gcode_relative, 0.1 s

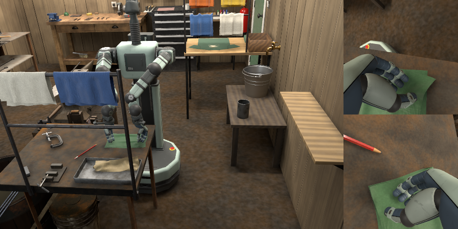R 573 -87 752, 39 26 -88, -75 -47 -47, 21, tips 13 23 104, 18 56 106, 3 56 105, -11 57 102. L 562 97 752, 40 -24 -88, 75 -46 47, 20, tips 13 -23 104, 17 -56 105, 4 -56 105, -10 -56 102. Base. Camera 2012 507 1724, -87 -13 -47, -12 99 -4

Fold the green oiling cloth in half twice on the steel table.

T1 G91 G1 X1.7 Y0.0 Z-0.3 A0.0 B0.0 C0.0 S24.5
T1 M100 (thumb) 0.0 3.3 0.0
T1 M100 (index) -0.3 -3.1 0.0
T1 M100 (middle) 0.0 -3.0 0.0
T1 M100 (ring) 0.0 -3.0 0.0
T2 G91 G1 X1.0 Y-0.8 Z0.1 A0.0 B0.0 C0.0 S24.1
T2 M100 (thumb) 0.0 -3.3 0.0
T2 M100 (index) -0.3 3.1 0.0
T2 M100 (middle) 0.0 2.8 0.0
T2 M100 (ring) 0.0 3.3 0.0
